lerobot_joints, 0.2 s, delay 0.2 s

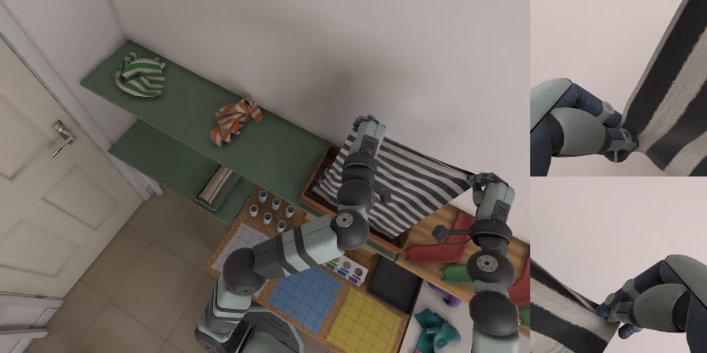R joints 152 24 73 68 48 4 -34, 608 -112 864, 74 28 -61, 65 -6 76, 0, tips 10 43 103, 18 39 104, 2 46 109, -11 38 102. L joints 157 5 60 55 65 9 -45, 608 140 859, 71 32 -62, -66 0 -75, 0, tips 11 -37 105, 18 -43 106, 4 -42 105, -10 -38 102. Torso joints 838. Base. Camera 133 167 1431, 39 17 -91, 50 -86 6
{"right_j1.pos": 152.2, "right_j2.pos": 24.2, "right_j3.pos": 72.6, "right_j4.pos": 68.1, "right_j5.pos": 47.7, "right_j6.pos": 4.2, "right_j7.pos": -34.4, "right_grip.pos": 0, "right_thumb_x.pos": 9.6, "right_thumb_y.pos": 43.1, "right_thumb_z.pos": 103.3, "right_index_x.pos": 18.1, "right_index_y.pos": 38.9, "right_index_z.pos": 104.3, "right_middle_x.pos": 2.4, "right_middle_y.pos": 45.7, "right_middle_z.pos": 108.7, "right_ring_x.pos": -10.7, "right_ring_y.pos": 38.0, "right_ring_z.pos": 102.3, "left_j1.pos": 156.6, "left_j2.pos": 4.9, "left_j3.pos": 59.9, "left_j4.pos": 55.0, "left_j5.pos": 64.8, "left_j6.pos": 8.8, "left_j7.pos": -44.6, "left_grip.pos": 0, "left_thumb_x.pos": 11.3, "left_thumb_y.pos": -36.7, "left_thumb_z.pos": 105.2, "left_index_x.pos": 18.2, "left_index_y.pos": -43.0, "left_index_z.pos": 105.8, "left_middle_x.pos": 4.2, "left_middle_y.pos": -42.4, "left_middle_z.pos": 105.3, "left_ring_x.pos": -10.0, "left_ring_y.pos": -38.3, "left_ring_z.pos": 102.5, "t1.pos": 837.7, "forward.pos": 0.0, "left.pos": 0.0, "turn_left.pos": 0.0}

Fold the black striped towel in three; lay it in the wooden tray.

{"right_j1.pos": 149.0, "right_j2.pos": 22.5, "right_j3.pos": 71.0, "right_j4.pos": 64.5, "right_j5.pos": 44.9, "right_j6.pos": 3.7, "right_j7.pos": -35.5, "right_grip.pos": 0, "right_thumb_x.pos": 17.3, "right_thumb_y.pos": 71.6, "right_thumb_z.pos": 87.0, "right_index_x.pos": 14.9, "right_index_y.pos": 21.3, "right_index_z.pos": 94.9, "right_middle_x.pos": 4.3, "right_middle_y.pos": 29.9, "right_middle_z.pos": 99.4, "right_ring_x.pos": -10.7, "right_ring_y.pos": 38.2, "right_ring_z.pos": 102.3, "left_j1.pos": 152.9, "left_j2.pos": 3.4, "left_j3.pos": 58.1, "left_j4.pos": 51.2, "left_j5.pos": 62.1, "left_j6.pos": 8.5, "left_j7.pos": -45.5, "left_grip.pos": 0, "left_thumb_x.pos": 17.1, "left_thumb_y.pos": -71.8, "left_thumb_z.pos": 86.8, "left_index_x.pos": 15.5, "left_index_y.pos": -22.7, "left_index_z.pos": 96.2, "left_middle_x.pos": 4.2, "left_middle_y.pos": -32.7, "left_middle_z.pos": 100.2, "left_ring_x.pos": -10.0, "left_ring_y.pos": -38.2, "left_ring_z.pos": 102.5, "t1.pos": 837.7, "forward.pos": 0.0, "left.pos": 0.0, "turn_left.pos": 0.0}
